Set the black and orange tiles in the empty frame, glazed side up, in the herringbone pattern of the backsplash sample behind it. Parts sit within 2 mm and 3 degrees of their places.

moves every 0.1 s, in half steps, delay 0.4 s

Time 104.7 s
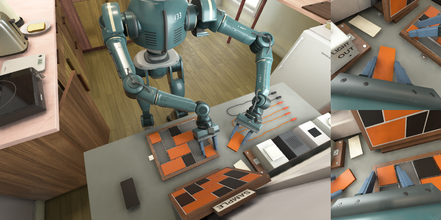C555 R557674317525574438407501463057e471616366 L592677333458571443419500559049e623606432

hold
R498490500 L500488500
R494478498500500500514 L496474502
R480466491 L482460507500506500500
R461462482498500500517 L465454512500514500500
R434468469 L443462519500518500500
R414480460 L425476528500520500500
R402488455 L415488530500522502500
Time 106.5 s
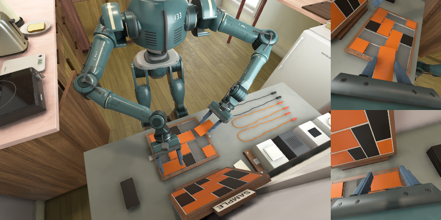C555 R509663294526572436407500462074e429609359 L550666348440571462447500585049e622600428

R404500455 L476512509500510500500
R418504462498500498500 L490510503
R438508471 L498508500
R459510482 L500506500
R475508489 L500504500
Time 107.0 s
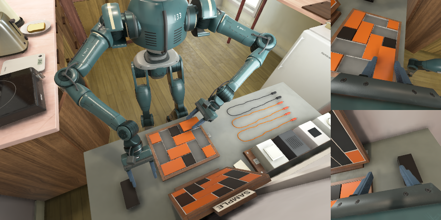C555 R482662282526572435407500462074e412605363 L534668354435571472461500592049e618601420

hold
R498504498
hold
hold
hold
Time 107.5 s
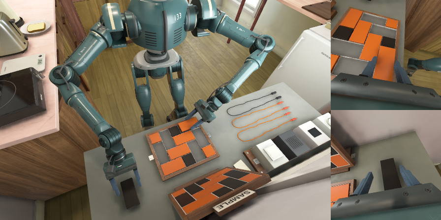C555 R469664276527571435407500462074e406605366 L534669354434571473462500592049e617603420

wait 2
R498510496500498500500 L500506500
R496520492500498500495e508498496 L500514500
R496526492e510502496 L498518500
R498522494500500500487 L498516502
R498518498 L500512502
R498510498 L500508500
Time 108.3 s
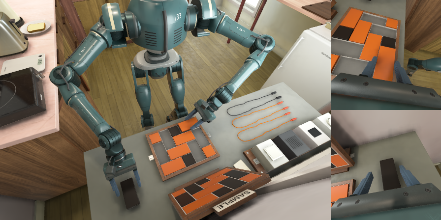C555 R469665275527571435408500462074e407605366 L534670354435571473462500592049e617603419

hold
R502502500
R502502500500500500482 L500500500500500500510
L500500500500500500508
hold
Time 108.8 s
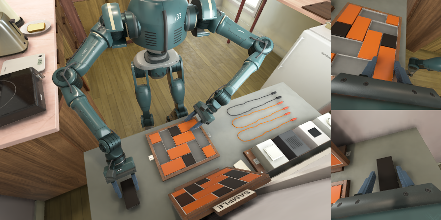C555 R468670274527571435408500461059e409606365 L533673354434571473462500592049e616605419

hold
hold
hold
R500490502 L502488500
R502480504 L504476502500498500514
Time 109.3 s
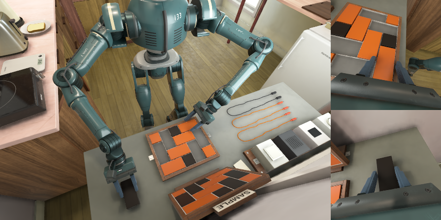C555 R469670274527571435408500461048e409607365 L533674354434571473462500593057e616605419

R511472513498500500500 L516458505500492498500
R521474529 L531446512502486498522
R536482548 L553438519502480498500
R549492564 L569436527502476496519
R556502573 L578438528502474496500
R556502577 L580438530502474498516
R558504577e508512500 L582442532504476498500
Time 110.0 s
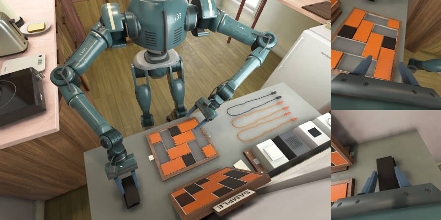C555 R471666277527570434408500461048e407605366 L537666355437571470457500590080e620599422

R558504577500502500500e516512495 L582440530504476496500
R558506577 L580440530504476496500
R556506573 L576446528504476498500
R547506562 L561456523502478498500
R539510550 L547466518502480498500
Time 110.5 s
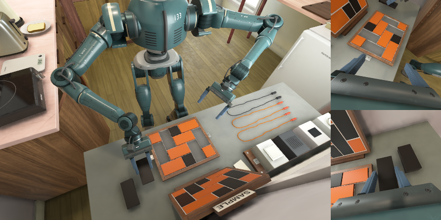C555 R484665296527570434408500462048e406608367 L557649363447574458438500578110e629590444

R526514535500500502500 L529480511502486498500
R515514521 L516488503502492500500
R506512508 L506496502
R502510502
R500506500 L500500500
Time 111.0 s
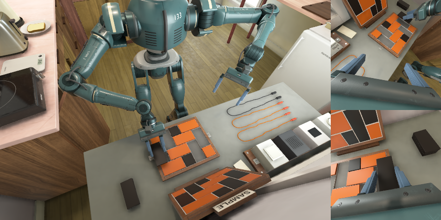C555 R498667314527570434407500462048e411613366 L574636370459576450423500563110e631587464

R500504500
hold
hold
hold
hold
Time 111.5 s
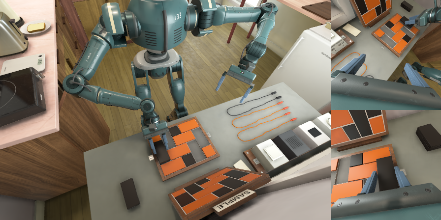C555 R500670317526570434407499462048e413615366 L576635371461577449421500561110e631587466

hold
R500506500
R500512500500500498500
R500516500500498498500
R500516500
R500512500
R500508500500500500510
R500504500500500500509
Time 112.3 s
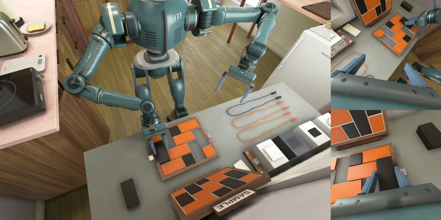C555 R500671317526570434407499462048e413616366 L576635371461577449421500561110e631587466

hold
hold
hold
hold
R500488500e498488496
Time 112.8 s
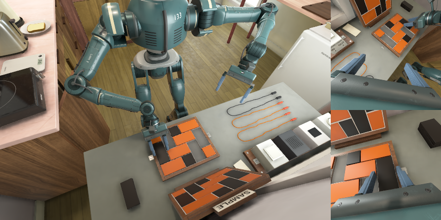C555 R500674317527570434408500462057e413618367 L576635371461577449421500561110e631587466

R498476496500500500513e496482494
R489466485e488474495
R479466471500500500511
R464470452
R451480436
R444488429502500500500
R442492425
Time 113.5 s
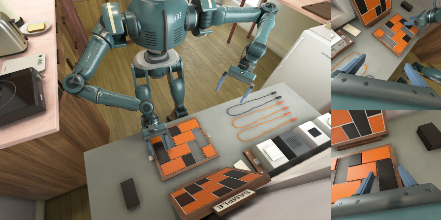C555 R499670315527570434408500462071e412614366 L576635371461577449421500561110e631587466

R442494425
R444494425
R444496427e498482496
R444500429e502482494
R453504440
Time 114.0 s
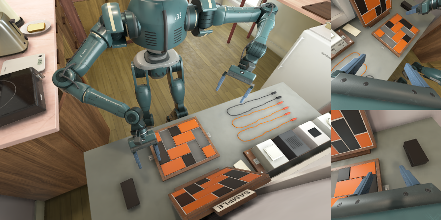C555 R487665299527571435408500462074e406608367 L576635371461577449421500561110e631587466

R466508454
R479508471
R487508483
hold
R498504498
